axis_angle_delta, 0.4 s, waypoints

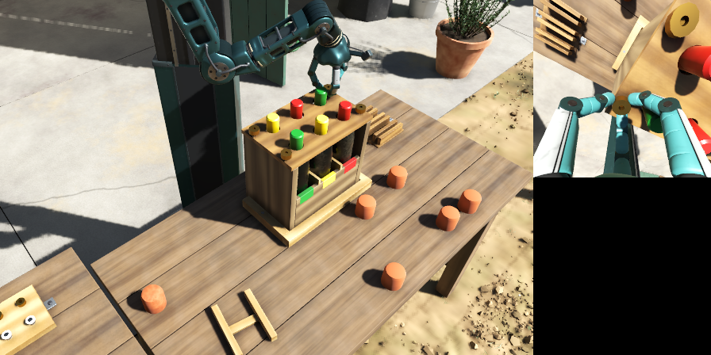R -50 389 290, 0 0 -100, 74 -67 0, 23, tips 0 -21 151, 17 10 151, -17 10 151. Base. Camera 1038 324 1037, -69 -7 -72, -10 100 0

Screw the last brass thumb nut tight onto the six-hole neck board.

position: -0.1 0.0 0.0; rotation: 0.00 -0.01 1.00 20.4; gripper: 2.4; thumb: 0.0 -0.1 0.0; index: 0.0 0.0 0.0; middle: -0.1 0.0 0.0
base: 0.0 0.0 0.0
